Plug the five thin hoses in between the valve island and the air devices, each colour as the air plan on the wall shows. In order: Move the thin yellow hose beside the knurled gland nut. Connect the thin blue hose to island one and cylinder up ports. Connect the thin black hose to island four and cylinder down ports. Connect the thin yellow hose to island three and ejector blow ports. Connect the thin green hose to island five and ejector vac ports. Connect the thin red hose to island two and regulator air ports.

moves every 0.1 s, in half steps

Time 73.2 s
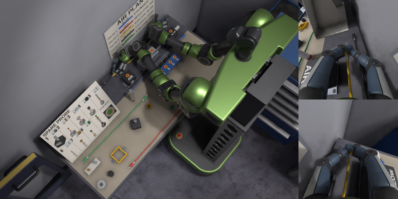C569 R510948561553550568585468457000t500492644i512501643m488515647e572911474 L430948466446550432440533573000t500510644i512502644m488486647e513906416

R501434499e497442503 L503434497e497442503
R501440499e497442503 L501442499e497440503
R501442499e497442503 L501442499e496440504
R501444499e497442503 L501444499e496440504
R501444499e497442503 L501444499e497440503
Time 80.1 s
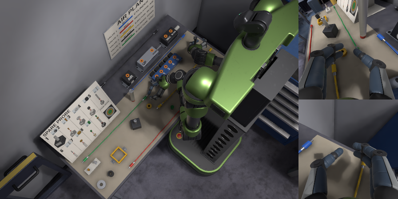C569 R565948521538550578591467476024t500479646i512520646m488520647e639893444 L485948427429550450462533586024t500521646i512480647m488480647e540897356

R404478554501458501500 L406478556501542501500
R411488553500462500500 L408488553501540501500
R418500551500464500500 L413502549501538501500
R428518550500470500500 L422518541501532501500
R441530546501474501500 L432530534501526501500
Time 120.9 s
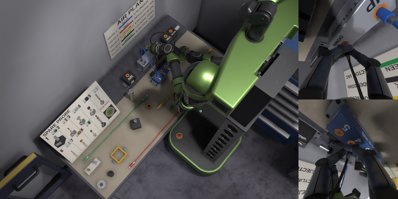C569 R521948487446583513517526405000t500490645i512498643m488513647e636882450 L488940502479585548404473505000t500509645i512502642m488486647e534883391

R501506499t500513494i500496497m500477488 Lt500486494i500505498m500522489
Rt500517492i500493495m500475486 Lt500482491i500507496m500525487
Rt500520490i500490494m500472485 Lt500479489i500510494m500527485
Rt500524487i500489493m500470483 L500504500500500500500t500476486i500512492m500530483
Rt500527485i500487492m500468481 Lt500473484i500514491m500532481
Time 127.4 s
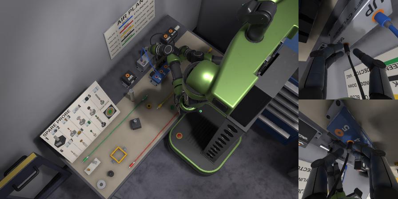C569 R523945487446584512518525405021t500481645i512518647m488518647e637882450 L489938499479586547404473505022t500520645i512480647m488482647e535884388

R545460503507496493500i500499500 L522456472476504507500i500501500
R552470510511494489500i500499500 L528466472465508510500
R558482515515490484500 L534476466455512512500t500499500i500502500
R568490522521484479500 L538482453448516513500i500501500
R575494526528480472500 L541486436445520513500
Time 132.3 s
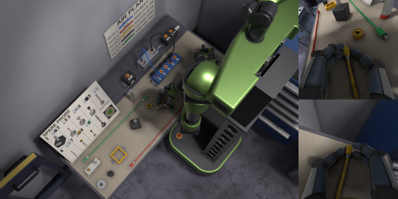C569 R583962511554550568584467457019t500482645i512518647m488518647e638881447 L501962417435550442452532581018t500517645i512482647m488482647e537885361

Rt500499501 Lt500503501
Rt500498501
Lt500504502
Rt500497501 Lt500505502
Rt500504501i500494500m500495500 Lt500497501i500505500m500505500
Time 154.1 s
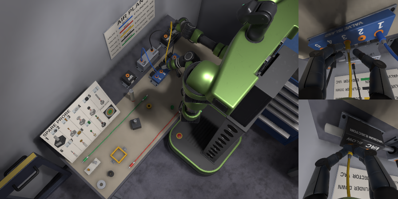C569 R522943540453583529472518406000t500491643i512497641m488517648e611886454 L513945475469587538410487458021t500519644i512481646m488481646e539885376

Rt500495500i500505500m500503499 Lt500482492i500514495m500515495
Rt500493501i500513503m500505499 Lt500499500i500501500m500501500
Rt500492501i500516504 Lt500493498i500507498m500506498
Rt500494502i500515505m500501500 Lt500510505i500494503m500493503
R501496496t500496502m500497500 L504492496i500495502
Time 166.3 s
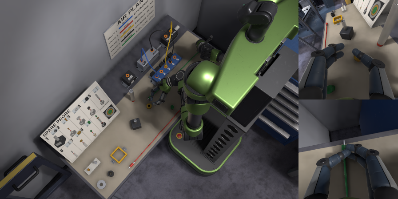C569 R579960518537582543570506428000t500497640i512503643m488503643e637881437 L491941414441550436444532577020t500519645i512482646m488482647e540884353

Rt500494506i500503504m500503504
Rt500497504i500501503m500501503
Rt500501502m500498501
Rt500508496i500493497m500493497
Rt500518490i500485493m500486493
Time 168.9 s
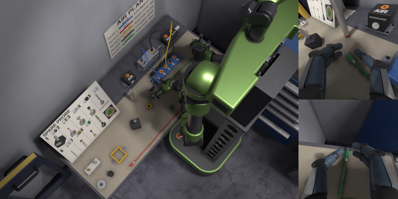C569 R576952520556558559581476447019t500481645i512518647m488518647e632883445 L488950431415550483501533594028t500523645i512478646m488478647e540882345

R493500504504488476500 L499508507
R494500503503492483500 L499506504500506500500
L500502503
L501500501500502500500
hold
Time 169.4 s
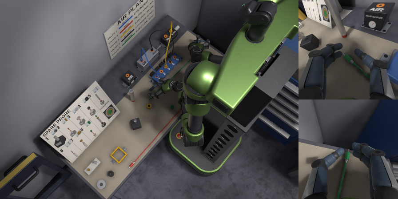C569 R575952521559550564581467451019t500481645i512518647m488518647e629883446 L488951432414550487505533594028t500523645i512478646m488478647e540882345

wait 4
L499500499
hold
hold
hold
R501504499 L503506497500494500500t500499500m500501500
R503508497 L501512496500488500500t500495499i500503500m500504499
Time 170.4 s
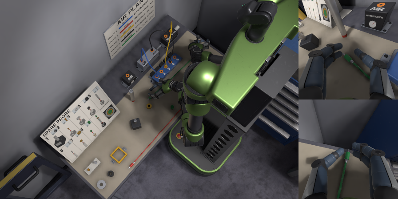C569 R575952521559550564581467451019t500481645i512518647m488518647e629883446 L488952432415550486504532595028t500523645i512478646m488478647e541882345

R503512497 L501518496500482500500t500498500i500502500m500502500
R503514497 L501520496500480500500t500495499i500504499m500504499
R504518496 L503520497500478500500t500501500i500500501m500499500
R506524497 L503522497499480501500
R506532497 L503526497500484500500i500499501
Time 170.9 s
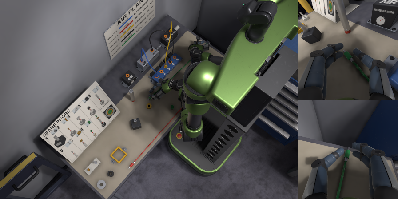C569 R575955520559550564581467451019t500481645i512518647m488518647e629884447 L488956431417550475491533594024t500521645i512480647m488480646e540883351

R506538497 L501532496500490500500
R503536497 L501530496500492500500
R503528497 L503524497500492500500
R501516499 L503514497500492500500
R501508499 L504506499500490500500
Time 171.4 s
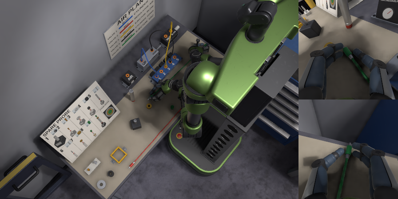C569 R576961520559550564581467451019t500481645i512518647m488518647e626884448 L488961431419550469485533593024t500521645i512480647m488480646e539884356

L504502496500490500500
L504502496500488500500
L504500496500488500500
Rt500499501 L504500496500488500500t500501501
Rt500498501 L503500494500488500500
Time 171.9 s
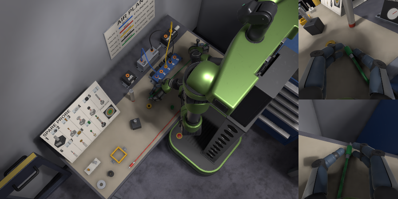C569 R576961520559550564581468451019t500482645i512518647m488518647e626884448 L489961430421550463478532592025t500521645i512480647m488480646e539885359

L503502494500488500500
L503502494500488500500
L503502494500488500500
L503502494499488499500
Rt500497501 L503502494499488499500
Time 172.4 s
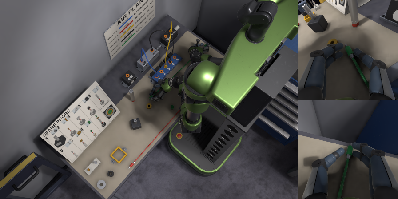C569 R576961520559550564581468451019t500482645i512518647m488518647e626884448 L489961430424549457470532590025t500522646i512480647m488480646e539885362

L503502494499488499500
L503502494499488499500t500499500
L503502494500488500500
L503502494500488500500
Rt500496501 L503502494500488500500
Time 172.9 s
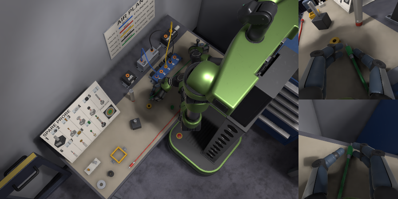C569 R576961520559550564581468451019t500482645i512518647m488518647e626884448 L490961429428550452463532587025t500521646i512480647m488480646e539885365

L503502494499488499500
L503502494499488499500
L503502494499488499500
L503502494499488499500
L503502494500488500500
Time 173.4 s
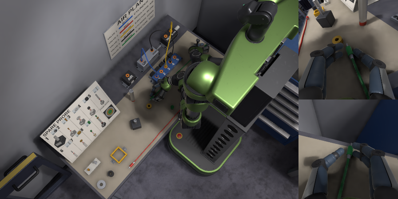C569 R576961520559550564581468451019t500481645i512518647m488518647e626884448 L491961428432550446457532584024t500521646i512480647m488480646e539885368

R501504499 L503502494500488500500t500501500
L503504494500490500500
Rt500496501 L501504496499492499500
Rt500495501 L501504496
R501504499
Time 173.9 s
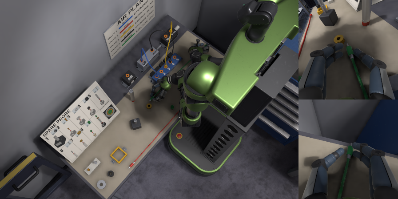C569 R576961520559550564581468451019t500482645i512518647m488518647e626884448 L491961428435549442452532581025t500522645i512480647m488480646e539885371

hold
Rt500495501
hold
Rt500503501i500495500m500494500 Lt500495500i500506499m500504500
hold
Rt500504501i500494500m500494500 Lt500495500i500506499m500504500
Rt500505500i500494500m500494500 Lt500496500i500505500m500504500
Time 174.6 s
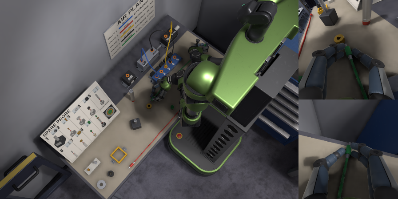C569 R576962520559550564581468451011t500485646i512513647m488513647e626884448 L491962428435549442452533581016t500517645i512485646m488483646e539886371

Rt500506500i500494500m500496500 Lt500496500i500504500m500504500
Rt500501499i500494499m500499499 Lt500496500i500504500m500504500
Rt500502499i500499500m500497499 Lt500496500i500505500m500504500
Rt500511495i500494497m500490496 Lt500501500i500505500m500499500
Rt500520491i500488494m500483493 Li500505500
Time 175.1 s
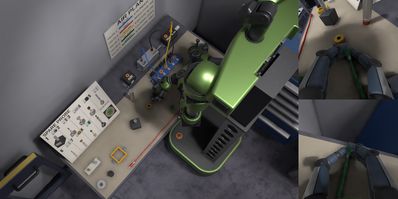C569 R576962520559550564581467451005t500487645i512506646m488512647e626884448 L491962427436549442452533581008t500513646i512491647m488486647e539886371

Rt500525486i500483491m500477489 Lt500499500i500502500m500501500
Rt500523488m500476489 Lt500490496i500505497m500509497
Rt500520489i500492495m500475488 Lt500483492i500510494m500515494
R503498497i500493496 L501496499t500489495i500506497m500511496
R503490497m500474488 L503486500t500493497i500502499
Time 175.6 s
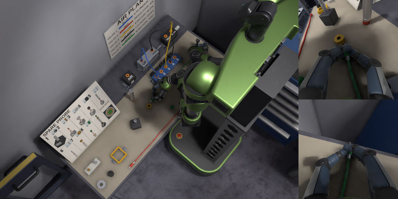C569 R576962520559550564581467451000t500491644i512497642m488513648e626884448 L491962427436549442452533581000t500509643i512499643m488485647e539886371

R500478497 L503476500t500494498m500513495
R500466497t500517491i500495497m500476488 L504466501
R499462496t500511495i500499500m500480491 L503462500
R499460496t500506498i500503501m500484493 L503460500
R497468497 L503468500
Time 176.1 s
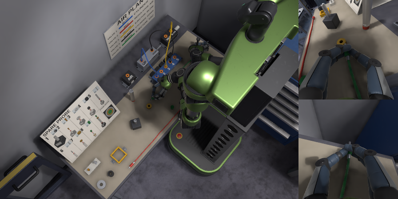C569 R576956519559550564581468451000t500490644i512499642m488513648e629884447 L491956428436550442452533581000t500509644i512499643m488485647e539885368

R500480497
R501490499t500508497
hold
hold
hold
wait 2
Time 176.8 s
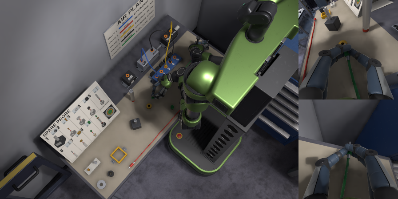C569 R575954519559550564581467451000t500490645i512500643m488513648e630883447 L492953428436549442452533581000t500509644i512499643m488485647e539885367

R500490500500502506500t500510496i500499500m500482492 L501490499507498499500t500492497i500503499m500515494
R500480500499506513500t500513494i500496498m500480491 L501482499514494497500t500489495i500505497m500517492
R500474500496512521500 L503478497523490494500t500488495m500518492
R500476500495518528500t500513494m500479490 L504480496528486494500i500505498
R499478501495522534500 L506484494535484493500
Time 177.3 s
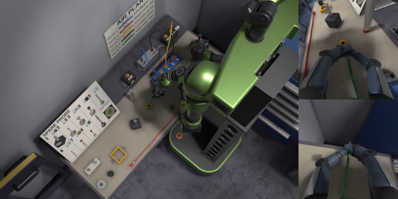C569 R575950520557558558581476446000t500490644i512499642m488513648e632883445 L492951428440558445448524582000t500509644i512500643m488486647e539885364

R497480503495524540500 L507484496540482494500
R494478503496528547500 L508484497544480493500
R492476503496532552500 L511482500548478491500
R487470504498536557500 L514480503551478491500
R483468506496536558500 L517478506552478493500
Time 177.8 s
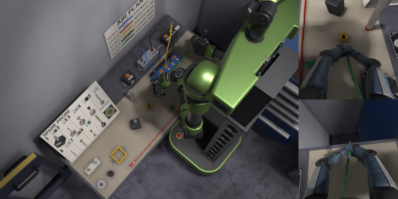C569 R573946520544577546572500430000t500490644i512499642m488513648e634882441 L494948428451577459437502578000t500509644i512501643m488486647e540884355

R479464507499538558500 L518474510551480497500
R473462510500538559500 L521472513548480500500
R460460512505540558500 L528470520545484505500
R446458512506540557500 L536470527544484510500
R419460513506540557500 L548472536547480510500m500519492
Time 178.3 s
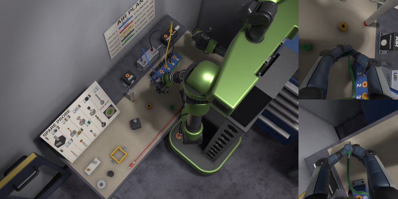C569 R565939522521590538545525414000t500490644i512499642m488513648e634882439 L500942432453586480429477566000t500509644i512501643m488486647e539883347

R398464515505536555500 L555472546550476507500
R390468515502530555500 L554476551554470497500
R394472516499526552500 L547478549555468487500
R403472516496522552500 L538480546556466480500
R410474515496522552500 L537480545558466478500
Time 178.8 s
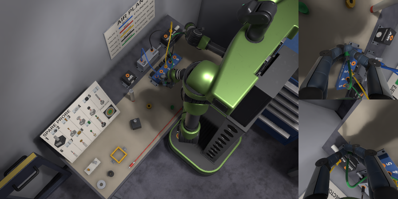C569 R544933525494593536515536408000t500490644i512499642m488513648e625884446 L509938443459591504416461537000t500509644i512501643m488486647e536883349

R410476515496524552500t500512495m500478489 L536482546556464480500
R407480512495526554500 L540484548556464483500
R402490510492530551500 L544490549555464484500
R404500506488530550500 L547496549551466486500
R414508505485528544500 L543500542547470484500
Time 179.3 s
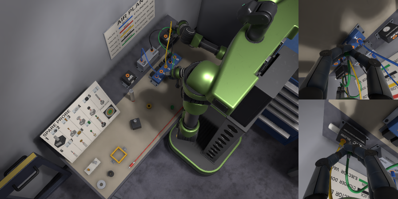C569 R524931528469588535484531406000t500490644i512498642m488513647e616885451 L518936453466589530407464501000t500509644i512501643m488486647e535884352

R432512506483524540500 L537502534541474484500t500490496m500520491
R451516507485518533500 L527504524534480483500
R465518507485512527500 L520508517528484483500
R477522506489508520500 L513516510523490486500
R487526504492506514500 L507522504515492490500
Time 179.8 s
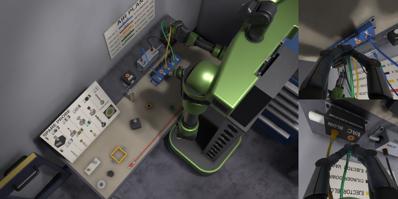C569 R515935529455584530469517406000t500490645i512498642m488513647e610886454 L522938458471584545405476482000t500509644i512501643m488486647e534884354

L504518501510496493500
R497510500
hold
L501500499
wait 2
R501504499503502500500
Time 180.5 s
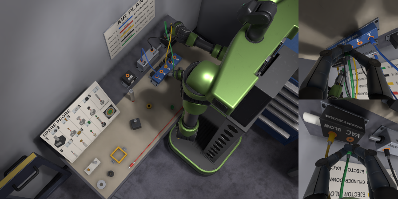C569 R514937529453583530468515407000t500490645i512498642m488513647e610886455 L523940458472584547404479480000t500509644i512501643m488486647e534884353

R501508499506502500500
R501510496506504500500
R501510496
R503512497503502500500
R501514499
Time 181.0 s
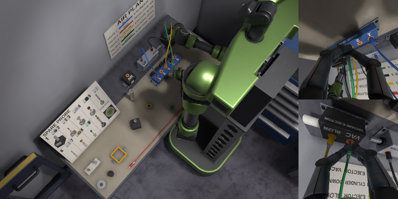C569 R514939529454582533466518408000t500490645i512498642m488513647e610886455 L523940458472584547404479480000t500509644i512501643m488486647e534884353

R501514499
R500512500
hold
Rt500515493i500495497m500475487 Lm500520490
Rt500519491i500492496m500472485
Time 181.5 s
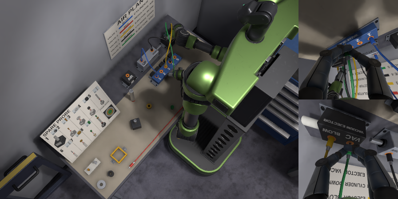C569 R514940529454582533466518408000t500490645i512498641m488512647e609885455 L523940458472584547404479480000t500509644i512501643m488486647e534884353

Rt500522488i500490494m500470483
Rt500525485i500489493m500468481
Rt500528483i500487492m500465479
Rt500529482i500487491m500464477
Rt500528483i500487492
R503506497
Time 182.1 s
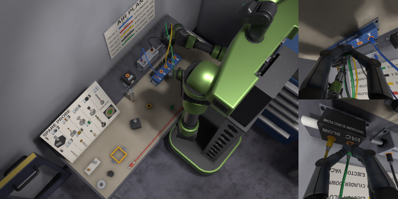C569 R514941529454582533466518408000t500491644i512495640m488512647e609886455 L523940458472584547404479480000t500509644i512501643m488486647e534884353

R503508497501500499500
R503512497
R501516499
R503522500
R503524500
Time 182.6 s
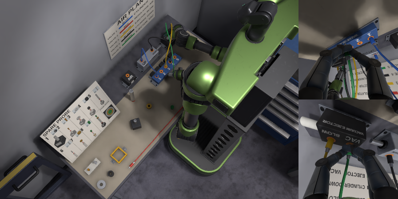C569 R514942529453582534466519408000t500491644i512494640m488512647e609885455 L523939458472584547404479480000t500509644i512501643m488486647e534884353

R503526500
R503530500 L500500500
R503530500t500532478m500468483
hold
hold
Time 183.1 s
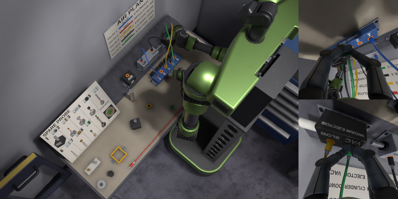C569 R514943530453581534466519408000t500492643i512494640m488513647e609885455 L523940458472584547404479480000t500509644i512501643m488486647e534884353

hold
R504512499
R501504499
R500498500 Lt500490497m500521490
R500492500
R500492500
